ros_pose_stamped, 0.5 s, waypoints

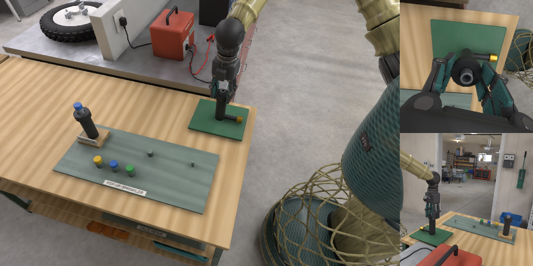R 621 -203 147, 0 0 -100, -94 35 0, 49. Camera 631 469 734, 7 -63 -78, -99 -13 2
pose: {position: {x: 0.6214, y: -0.2029, z: 0.1466}, orientation: {x: -0.570, y: 0.822, z: 0.001, w: 0.001}}
gripper: {position: 0.0492}

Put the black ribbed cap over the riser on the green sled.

pose: {position: {x: 0.6215, y: -0.2028, z: 0.1466}, orientation: {x: -0.594, y: 0.804, z: 0.001, w: 0.005}}
gripper: {position: 0.0655}
